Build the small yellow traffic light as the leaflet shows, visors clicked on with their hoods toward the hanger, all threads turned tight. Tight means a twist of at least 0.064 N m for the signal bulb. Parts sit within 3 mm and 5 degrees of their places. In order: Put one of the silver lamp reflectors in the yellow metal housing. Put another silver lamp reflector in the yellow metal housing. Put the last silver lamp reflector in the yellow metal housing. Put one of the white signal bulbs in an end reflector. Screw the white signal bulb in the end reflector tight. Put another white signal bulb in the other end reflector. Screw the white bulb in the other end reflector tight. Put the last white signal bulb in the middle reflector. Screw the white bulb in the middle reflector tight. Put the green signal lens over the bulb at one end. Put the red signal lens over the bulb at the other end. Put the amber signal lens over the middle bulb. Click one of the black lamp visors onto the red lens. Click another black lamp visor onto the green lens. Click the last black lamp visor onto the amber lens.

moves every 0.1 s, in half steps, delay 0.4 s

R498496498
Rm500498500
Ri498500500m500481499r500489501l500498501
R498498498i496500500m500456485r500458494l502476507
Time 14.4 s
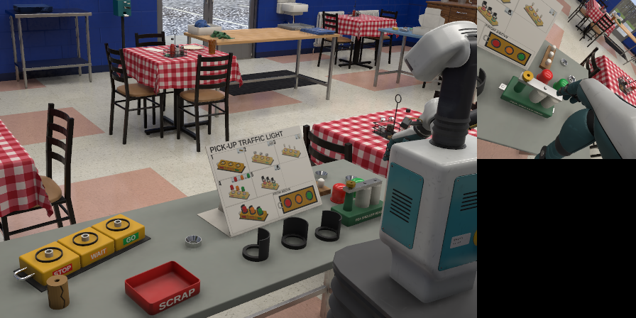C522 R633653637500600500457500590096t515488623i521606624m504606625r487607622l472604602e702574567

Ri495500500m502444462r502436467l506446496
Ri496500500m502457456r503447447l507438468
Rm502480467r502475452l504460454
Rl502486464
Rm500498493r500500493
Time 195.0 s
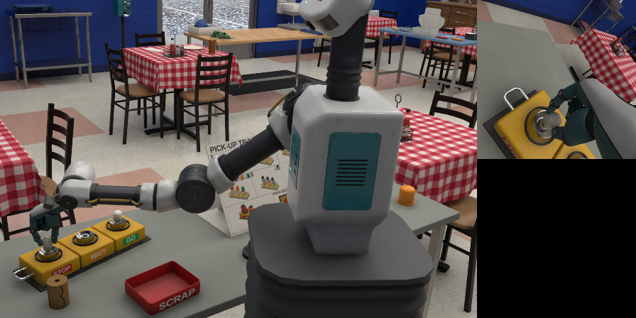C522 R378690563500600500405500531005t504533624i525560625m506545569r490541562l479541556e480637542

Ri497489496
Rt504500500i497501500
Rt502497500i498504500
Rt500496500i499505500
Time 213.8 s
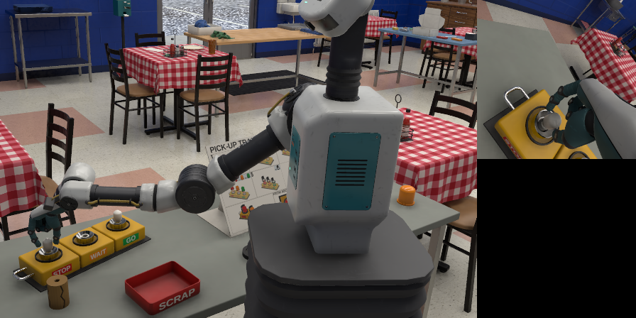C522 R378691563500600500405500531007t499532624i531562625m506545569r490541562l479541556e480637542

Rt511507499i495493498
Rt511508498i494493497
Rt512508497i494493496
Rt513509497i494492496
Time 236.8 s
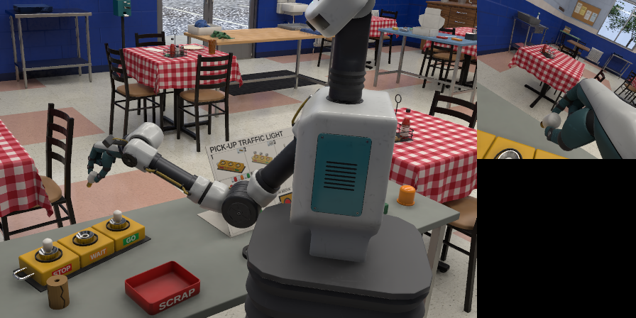C522 R402660593465594501431474567011t515528624i515563625m507545563r490543556l478542551e506649549

R490560483500498482500
R499540494
R504522498500500500500
hold
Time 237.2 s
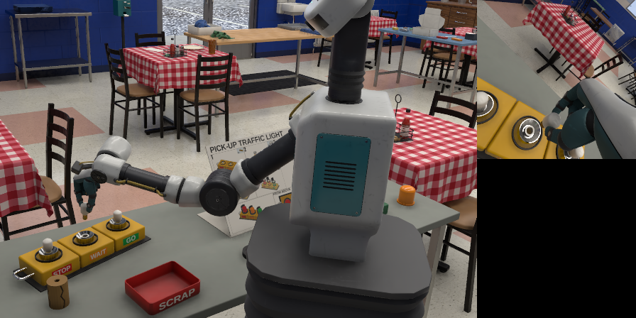C522 R397679586497600500424498565011t515528624i515563625m507545563r490543556l478542551e493638545

R502498498
hold
hold
hold
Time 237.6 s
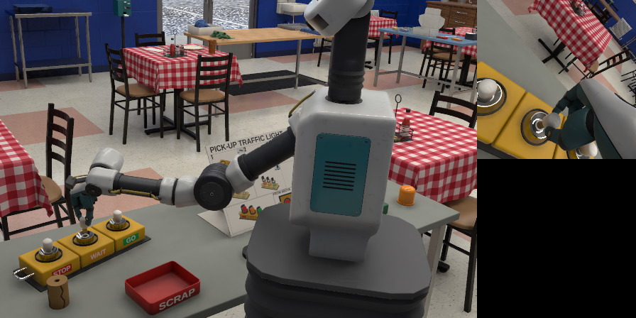C522 R397685586500600500424500565011t515528624i515563625m507545563r490543556l478542551e492636544

R502498498
R502502498
R502506498
R500508498t502513497i502489497
R500508498
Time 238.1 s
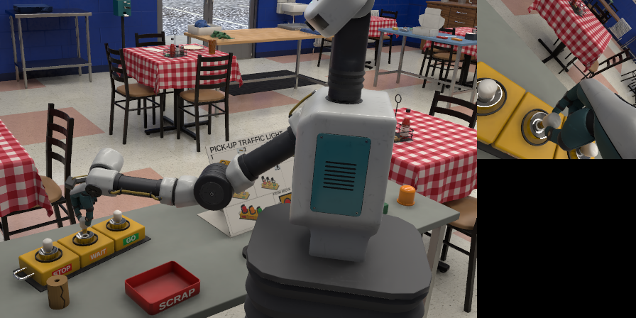C522 R397686586500600500424500565011t515528624i515563625m507545563r490543556l478542551e492636544

R502508500
R502508500
R502508498
hold
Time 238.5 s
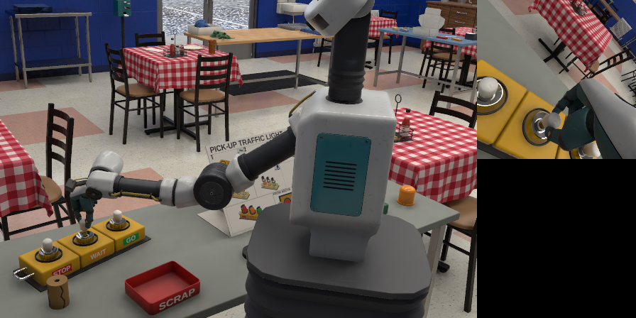C522 R396688586500600500424500565011t515529625i515563625m507545563r490543556l478542551e492636545

R502496496
hold
hold
hold
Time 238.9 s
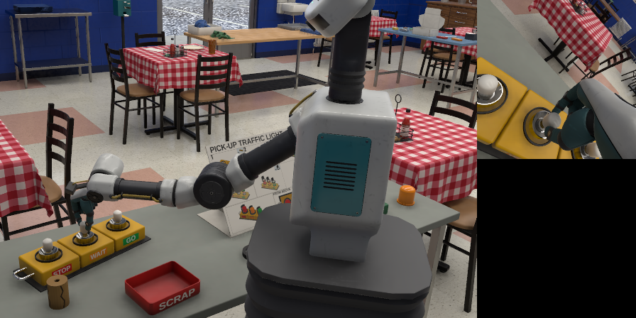C522 R397689586500600500424500565011t515529625i516563626m507545563r490543556l478542551e492636545

hold
hold
Rt501506498i501494498m500500501r500500501l500500501
Rt500496500i500504500m500500502r500499502l500499502
Rt499495500i502505500m500500503
